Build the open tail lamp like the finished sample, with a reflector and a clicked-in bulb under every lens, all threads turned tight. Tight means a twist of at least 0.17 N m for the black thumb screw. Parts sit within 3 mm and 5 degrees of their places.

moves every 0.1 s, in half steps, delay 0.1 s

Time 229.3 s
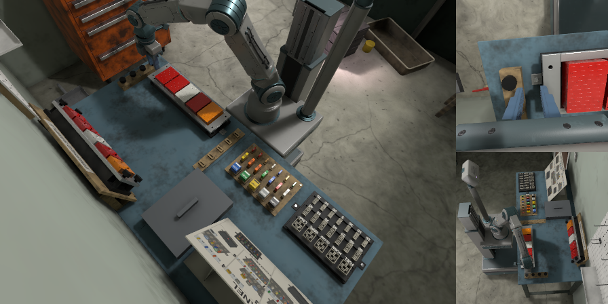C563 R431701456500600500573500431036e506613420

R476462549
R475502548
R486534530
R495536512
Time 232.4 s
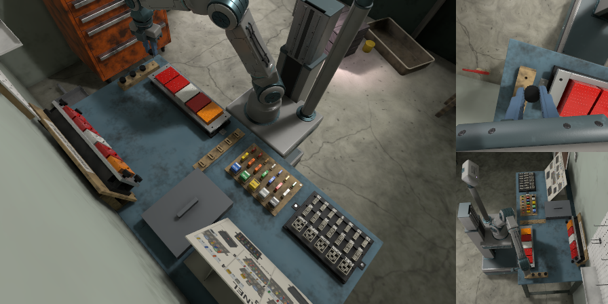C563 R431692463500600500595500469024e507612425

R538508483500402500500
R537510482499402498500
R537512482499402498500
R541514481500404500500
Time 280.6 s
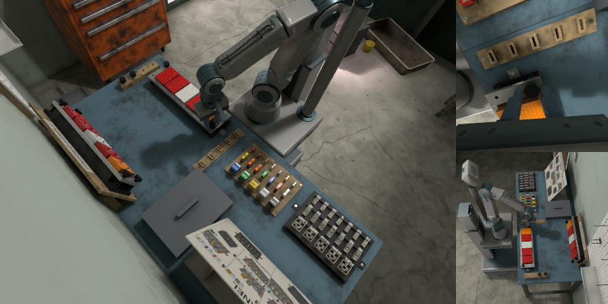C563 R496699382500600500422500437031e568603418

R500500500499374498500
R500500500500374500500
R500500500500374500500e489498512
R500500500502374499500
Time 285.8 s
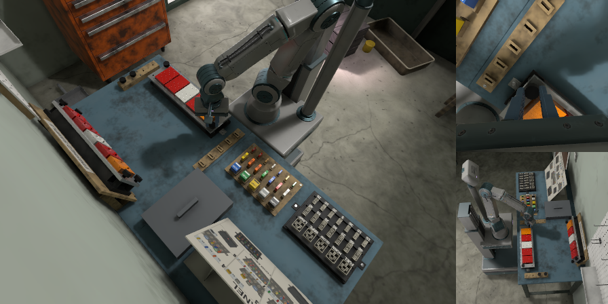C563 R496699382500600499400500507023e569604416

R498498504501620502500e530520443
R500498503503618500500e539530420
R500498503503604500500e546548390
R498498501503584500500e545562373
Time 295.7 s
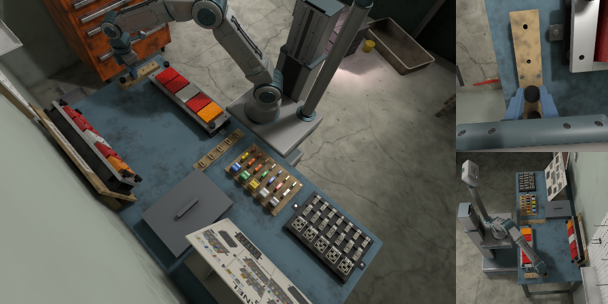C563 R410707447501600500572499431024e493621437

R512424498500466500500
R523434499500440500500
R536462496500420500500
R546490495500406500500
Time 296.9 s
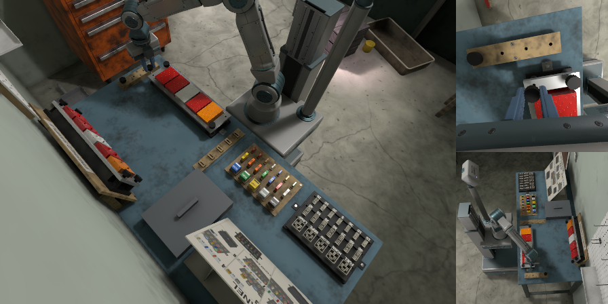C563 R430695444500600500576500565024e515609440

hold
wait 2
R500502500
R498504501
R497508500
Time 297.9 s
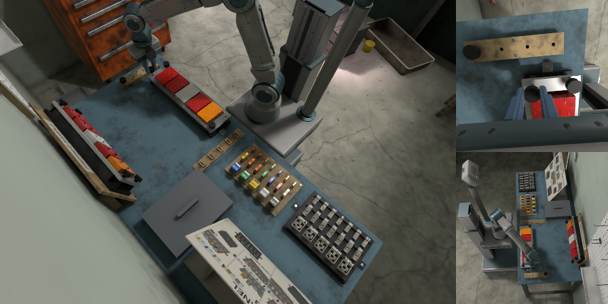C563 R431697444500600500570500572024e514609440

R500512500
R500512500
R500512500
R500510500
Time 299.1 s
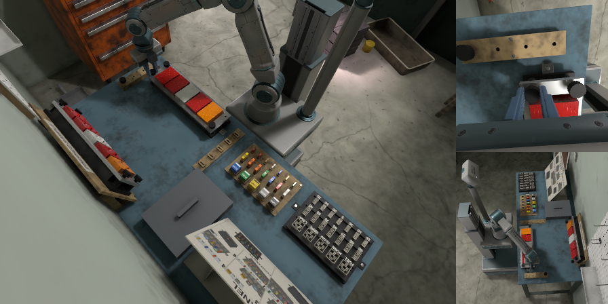C563 R432701444500600500570500572024e514609441

hold
hold
R501494502
R500486500
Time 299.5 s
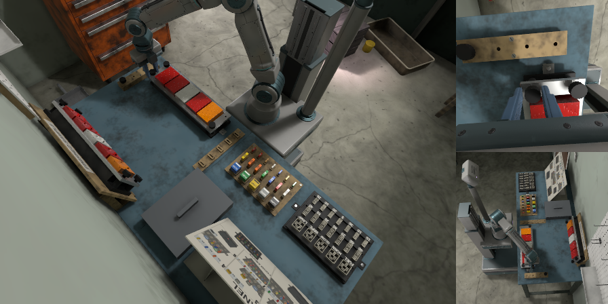C563 R432701444500600500569500572031e513610441

R500484500500486500500
R500490500500462500500
R500498503500442500500
R500500500500434500500
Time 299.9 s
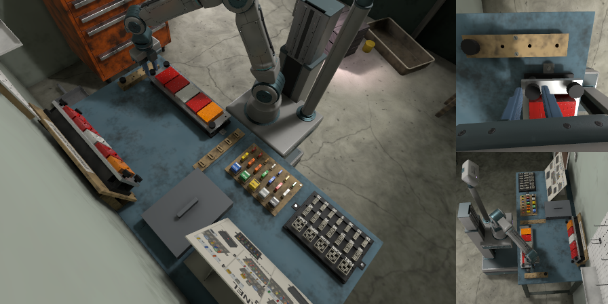C563 R432699444500600500560500580031e514609441

R500500500500448500500
R500500500500474500500
hold
hold
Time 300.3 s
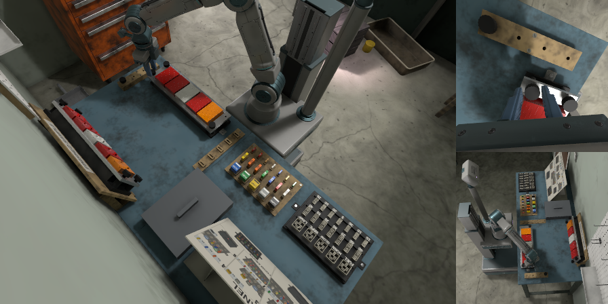C563 R432699444500600500529500596031e514609442

hold
R500500500500548500481
R500500500500598500500
R500500500500624500500
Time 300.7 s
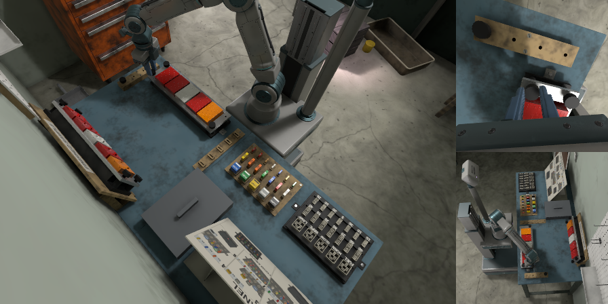C563 R432699444500600500549500587023e514609442

R500500497500626500500
R499500498500626500500
R499500498501626502500
R499500498501626502500
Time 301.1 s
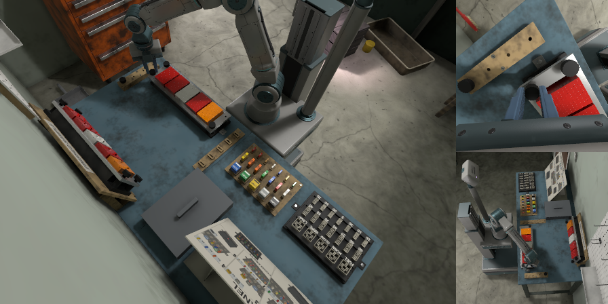C563 R432699444500600500598500518023e514609438

R499500498500626500500
R497500497500626500500
R496500498500626500500
R496500498501626502500
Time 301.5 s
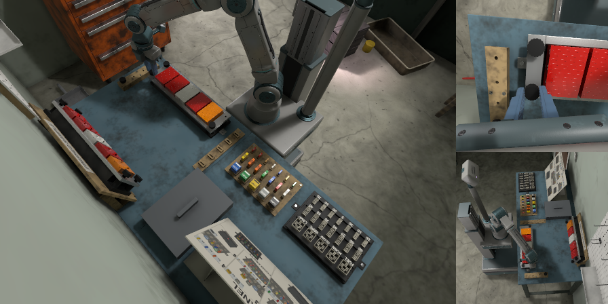C563 R432699444500600500582500443023e514609435

R496500498501626502500
R496500498501626502500
R494498500501626502500
R496498501501624502500e499500493
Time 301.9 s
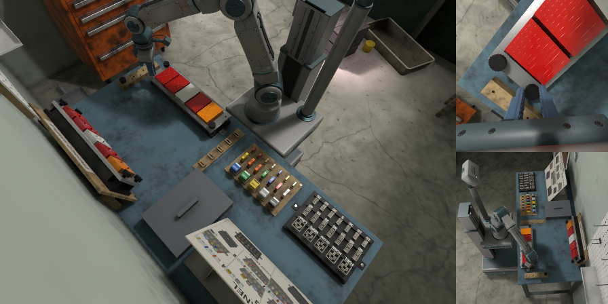C563 R432699444501600500497500400023e513609432

R496498501501624502500
R496498501503626503500
R496498501503626503500
R496498501503626500500
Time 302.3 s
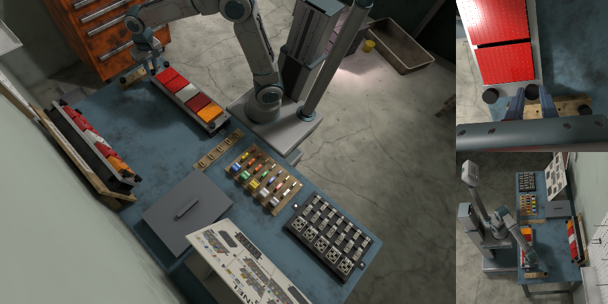C563 R432699444500600499421500439023e513609430

R497498503502626499500
R497498503503626500500
R497498503503626500500
R498498501503626500500
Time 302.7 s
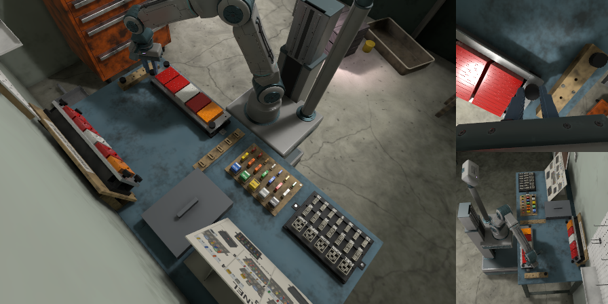C563 R432699444500600500403500522023e512609426

R498498501500626500500
R500498503500626500500
R500498503500626500500
R501498502502626499500
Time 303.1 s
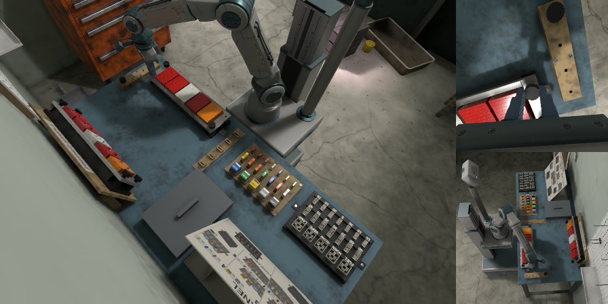C563 R432699444500600499456501590023e511610422

R501498502502620499500
R501500502502594499500e486514449
R501500502502562499500e477528420
R501500502502544499500e467542399
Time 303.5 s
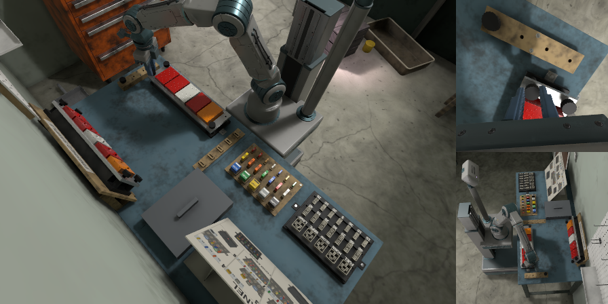C563 R432699444500600499529501596023e510612416

R501500502502542499500e462556396
R501498502502542499500e456570396
R501498502503538500500e452582399
R502496499503524500500e465562430
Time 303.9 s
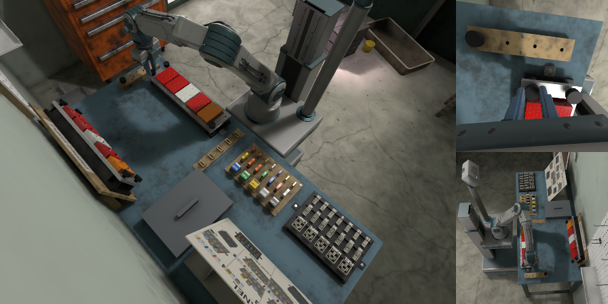C563 R432699444500600499555501583023e502622396

R500496500503510500500
hold
hold
hold
R500498500500450500510
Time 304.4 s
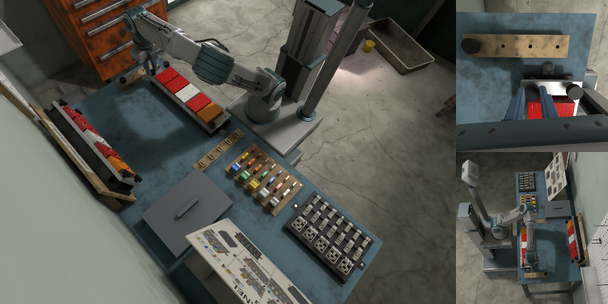C563 R432699444500600500562500579023e498630387

R502498499500402500508
R500498500500376500500
R500500500500374500500
R500502500500374500500
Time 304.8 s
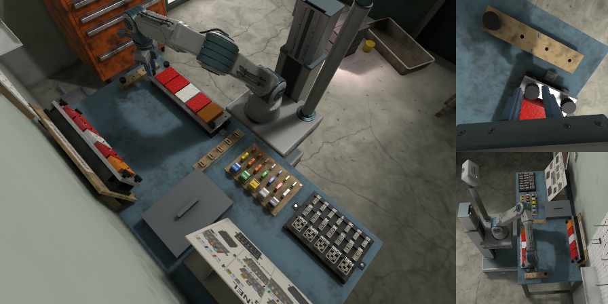C563 R432699444500600500523500597031e501624393

R503500500500374500500
R500500500500374500500e518474543
R500500500500376500500
R500500500499376498500
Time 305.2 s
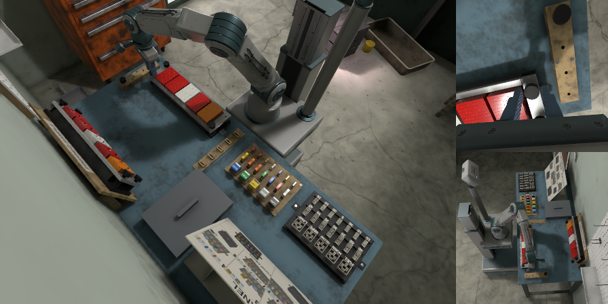C563 R432699444500600500439500579031e506617402

R500498500497374500500
R500498500498374501500
R500500500498374501500
R502500499500374500500
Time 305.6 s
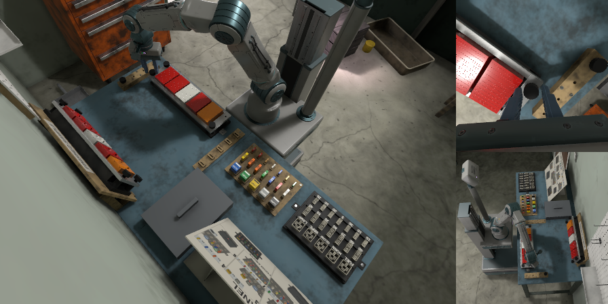C563 R432699444500600500400500491031e509613411

R498500501500376500500
R500500500500376500500
R500500500500374500500
R500500500500374500500
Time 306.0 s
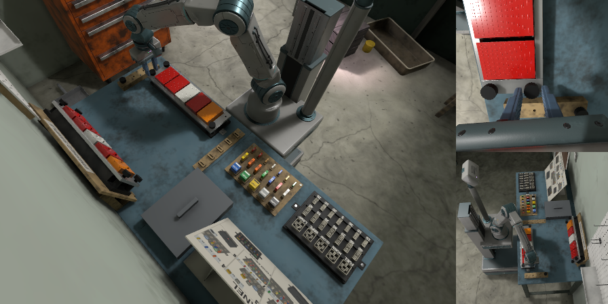C563 R432699444500600500443500418031e510611418

R500500500500374500500
R500500500500374500500
R500500500500374500500
R500498500500376500500
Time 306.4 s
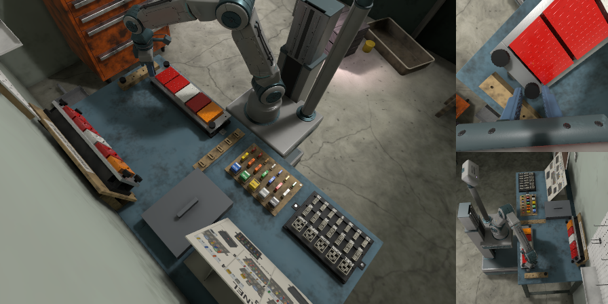C563 R432699444500600500518500402031e512610423

R500500500500376500500
R500500500499374498500
R500500500499374498500e501500510
R500500500500374500500
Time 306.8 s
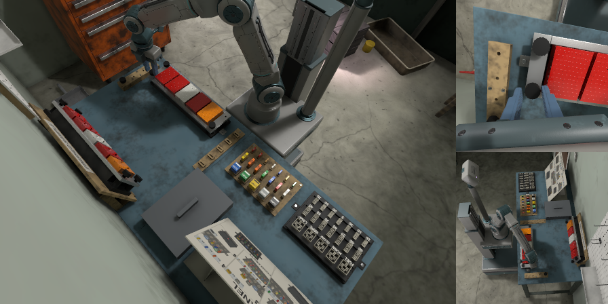C563 R432699444500600500592500461031e512609427

R500500497498374501500
R500500500498374501500
R500500500500376500500
R500500500500376500500
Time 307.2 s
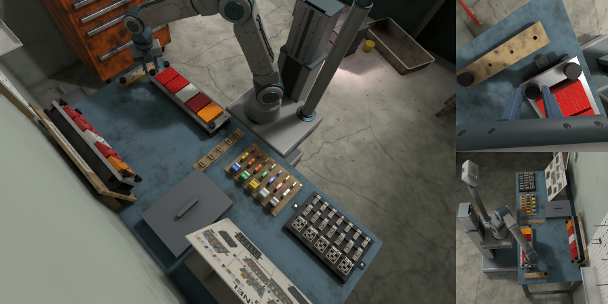C563 R432699444500600499593500537031e513609429

R500498500500382500500
R501498502500422500500
R500500500
hold
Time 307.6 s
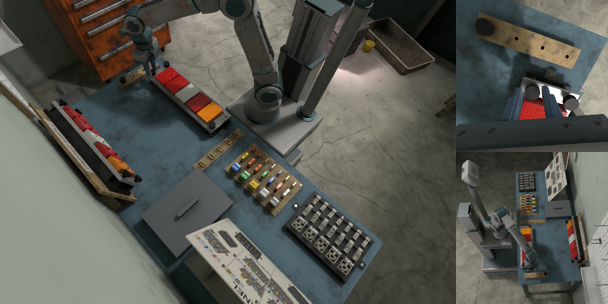C563 R432699444500600500531500595031e513609432

hold
R500500500500550500480
R502500499500598500500
R502500499500624500500
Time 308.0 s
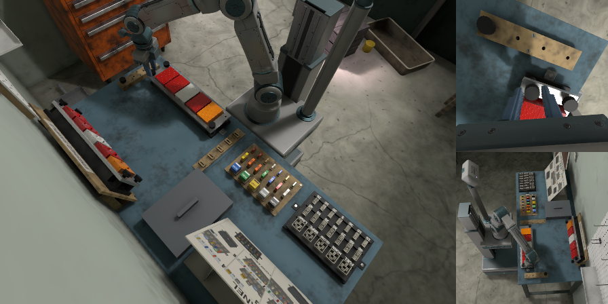C563 R432699444500600500531500595030e513609432

R502500499500626500500
R499500498500626500500
R499500498500626500500
R499500498500626500500
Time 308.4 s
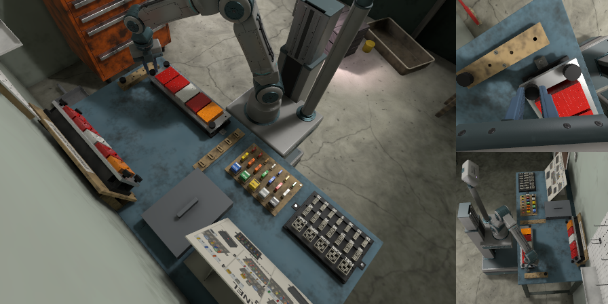C563 R432699444500600500596500528023e513609429

R499500498500626500500
R499500498500626500500
R496500498500626500500
R496500498500626500500e494504474
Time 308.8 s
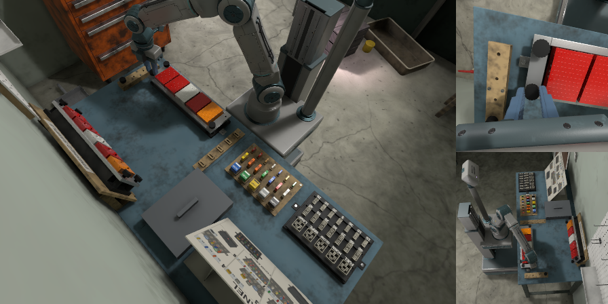C563 R432699444500600499582500443023e512609426

R496500498500626500500
R496498498501626502500
R496498501501626502500
R496498501501626502500
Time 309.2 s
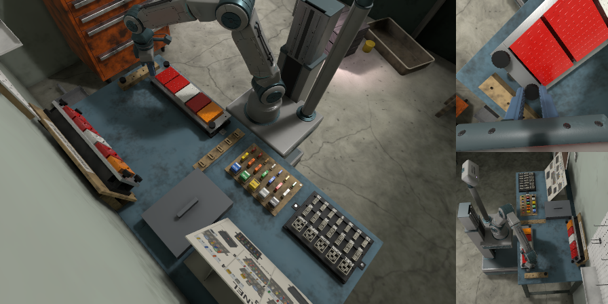C563 R432699444500600499508499400023e511610421

R496498501500626500500
R496498501503626500500
R496498501503626500500
R497498503503626500500e489512462
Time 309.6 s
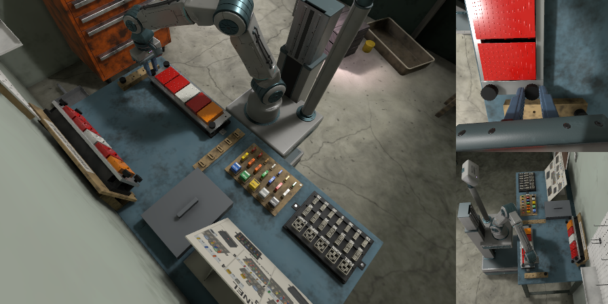C563 R432699444500600499428500431023e510611416

R497498503500626500500
R497498503501626502500
R497498503503626500500
R498498501502626499500
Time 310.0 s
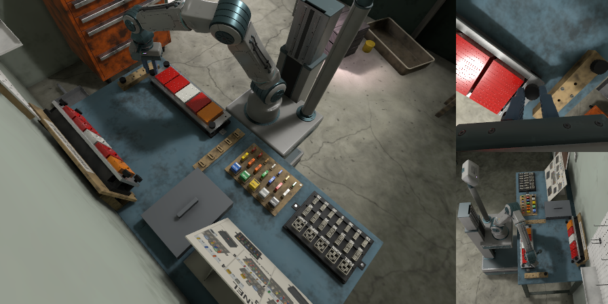C563 R432699444500600499401500512023e508614409

R500498503502626499500
R500498503500626500500
R500498503502626499500e477534448
R501498502502626499500
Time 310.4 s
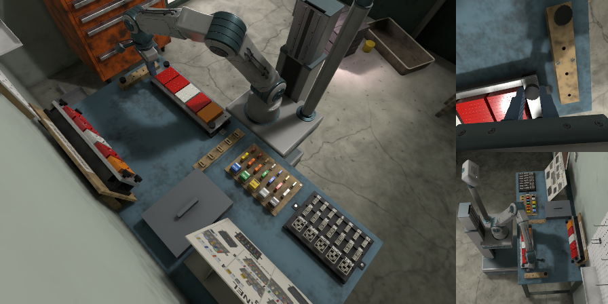C563 R432699444500600499447500585023e505618401

R501498502502626499500
R501498502503626500500
R501498502502618499500e465560443
R500496500502576499500e470554452
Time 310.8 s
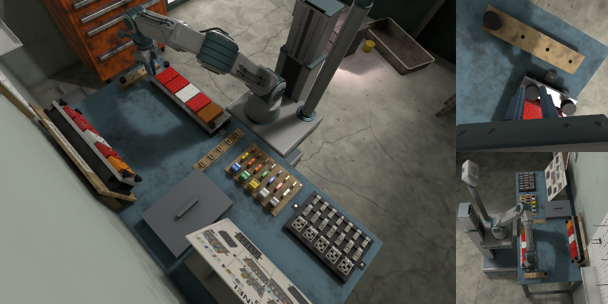C563 R432699444500600499522501598023e500626391

R500496500502530499500
hold
hold
hold
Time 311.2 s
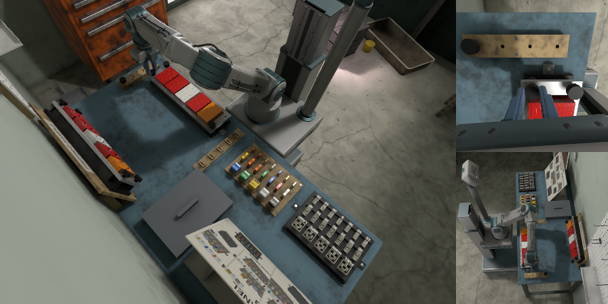C563 R432699444500600500562500578023e496633385

hold
R502498499500450500510
R502498499500402500508
R501498502500376500500
R500500500500374500500
